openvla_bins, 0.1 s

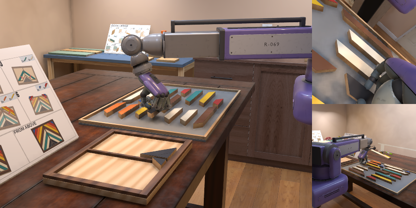R -9 27 1260, -20 92 33, 91 30 -29, 3, tips 18 29 105, 18 63 104, 7 33 80, -8 30 72, -16 30 63. Base. Camera 392, 1 -96 -27

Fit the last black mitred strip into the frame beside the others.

128 124 122 128 135 131 0 128 128 128 128 128 128 128 128 127 128 128 127 128 128 127 128 128 128
